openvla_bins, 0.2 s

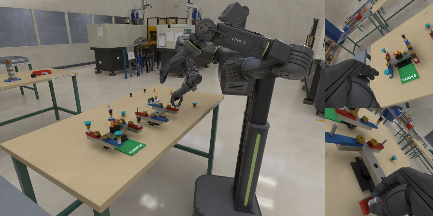R 89 -14 1236, -3 93 37, -100 -3 2, 6, tips 12 30 105, 20 49 105, 5 50 105, -9 36 47, -18 35 43. L 52 -102 748, 0 93 36, 98 7 -19, 81, tips 13 10 103, 18 -89 104, 3 -89 105, -11 -90 102, -24 -88 86. Base. Camera 521, 0 -93 -36

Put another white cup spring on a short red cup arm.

128 129 128 128 128 128 0 128 128 128 128 128 128 128 128 128 128 128 128 128 128 128 128 128 128 128 128 128 255 128 128 128 128 128 128 128 128 128 128 128 128 128 128 128 128 128 128
